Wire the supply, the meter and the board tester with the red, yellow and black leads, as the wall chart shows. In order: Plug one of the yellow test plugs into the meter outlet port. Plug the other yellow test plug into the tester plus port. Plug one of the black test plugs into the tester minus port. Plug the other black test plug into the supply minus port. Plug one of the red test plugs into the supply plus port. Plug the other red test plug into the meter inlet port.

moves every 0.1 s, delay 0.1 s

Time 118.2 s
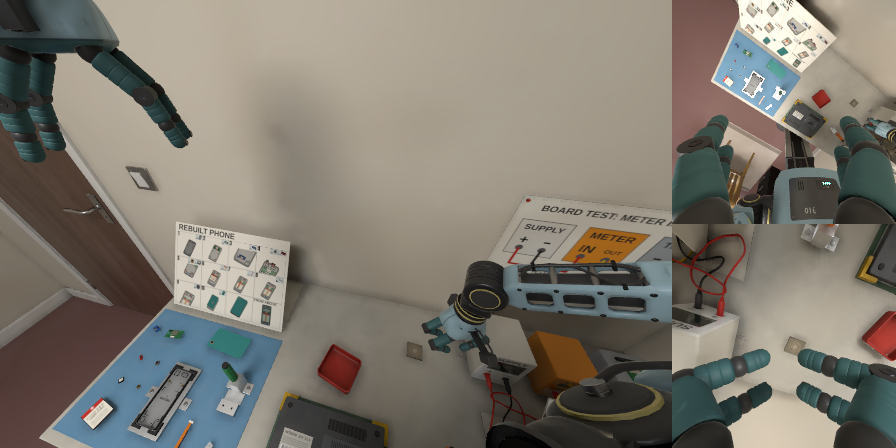C538 R565639312500600500400500491023t519481609i519520609m481520609r481481609e615543272 L433521316500600500594500534112t519566631i519434631m481434631r481566631e422503249

hold
hold
hold
hold
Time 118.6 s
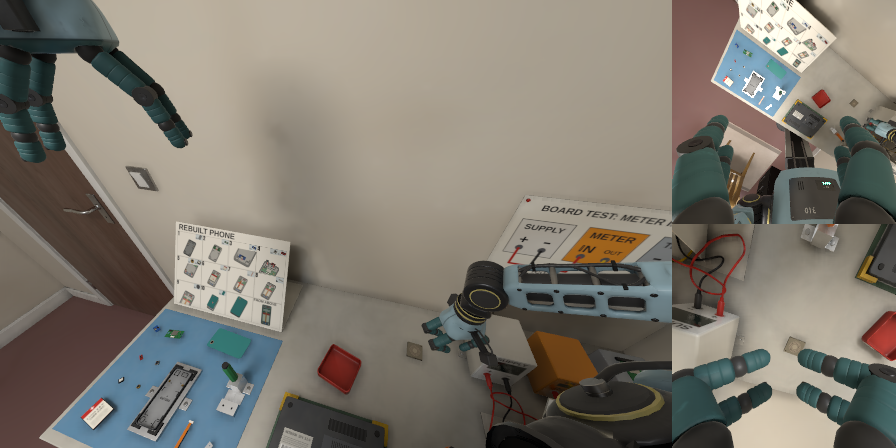C538 R565639312500600500400500491023t519481609i519520609m481520609r481481609e615543272 L433521316500600500594500534112t519566631i519434631m481434631r481566631e422503249

hold
hold
hold
hold
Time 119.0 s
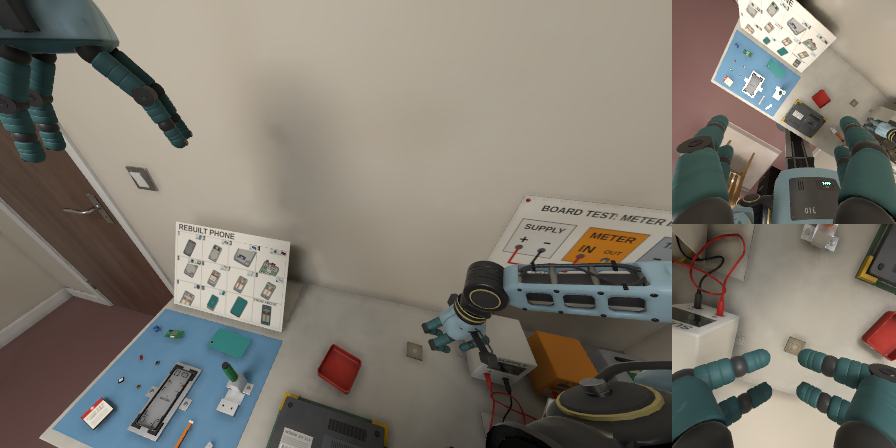C538 R565639312500600500400500491023t519481609i519520609m481520609r481481609e615543272 L433521316500600500594500534112t519566631i519434631m481434631r481566631e422503249

done
